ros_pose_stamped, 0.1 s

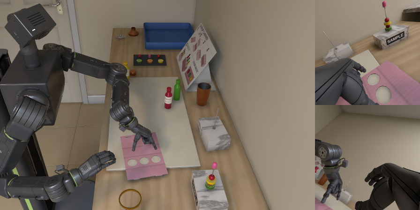R 332 -281 170, 68 54 -50, 52 12 85, 45, tips 12 11 104, 18 69 105, 3 68 105, -10 69 102, -23 70 92. L 482 -138 75, 2 -33 -94, -100 -2 -2, 59, tips 13 9 103, 13 -88 104, 5 -37 63, -8 -34 55, -18 -33 50. Base. Camera 429 -1020 1009, 9 78 -61, 100 -9 3
right_pose: {position: {x: 0.3322, y: -0.2807, z: 0.1704}, orientation: {x: 0.463, y: 0.731, z: 0.474, w: 0.166}}
right_gripper: {position: 0.0451}
right_thumb: {thumb_x: 0.0123, thumb_y: 0.0107, thumb_z: 0.1043}
right_index: {index_x: 0.0177, index_y: 0.0686, index_z: 0.1054}
right_middle: {middle_x: 0.0034, middle_y: 0.0684, middle_z: 0.1054}
right_ring: {ring_x: -0.0105, ring_y: 0.0688, ring_z: 0.1023}
right_little: {little_x: -0.0230, little_y: 0.0700, little_z: 0.0920}
left_pose: {position: {x: 0.4822, y: -0.1379, z: 0.0749}, orientation: {x: 0.703, y: -0.691, z: 0.127, w: 0.112}}
left_gripper: {position: 0.0594}
left_thumb: {thumb_x: 0.0128, thumb_y: 0.0095, thumb_z: 0.1033}
left_index: {index_x: 0.0129, index_y: -0.0885, index_z: 0.1040}
left_middle: {middle_x: 0.0049, middle_y: -0.0366, middle_z: 0.0626}
left_ring: {ring_x: -0.0083, ring_y: -0.0340, ring_z: 0.0555}
left_little: {little_x: -0.0181, little_y: -0.0325, little_z: 0.0500}
base: {forward: 0.0000, left: 0.0000, turn_left: 0.000}

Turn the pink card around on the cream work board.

right_pose: {position: {x: 0.3192, y: -0.2646, z: 0.1309}, orientation: {x: 0.407, y: 0.782, z: 0.430, w: 0.195}}
right_thumb: {thumb_x: 0.0122, thumb_y: 0.0103, thumb_z: 0.1044}
right_index: {index_x: 0.0177, index_y: 0.0683, index_z: 0.1046}
right_middle: {middle_x: 0.0033, middle_y: 0.0682, middle_z: 0.1054}
right_ring: {ring_x: -0.0105, ring_y: 0.0694, ring_z: 0.1023}
left_pose: {position: {x: 0.4831, y: -0.1464, z: 0.0578}, orientation: {x: 0.703, y: -0.698, z: 0.099, w: 0.087}}
left_thumb: {thumb_x: 0.0126, thumb_y: 0.0103, thumb_z: 0.1033}
left_index: {index_x: 0.0136, index_y: -0.0890, index_z: 0.1043}
left_middle: {middle_x: 0.0055, middle_y: -0.0370, middle_z: 0.0625}
left_ring: {ring_x: -0.0083, ring_y: -0.0340, ring_z: 0.0554}
left_little: {little_x: -0.0179, little_y: -0.0325, little_z: 0.0505}
base: {forward: 0.0000, left: -0.0001, turn_left: 0.000}
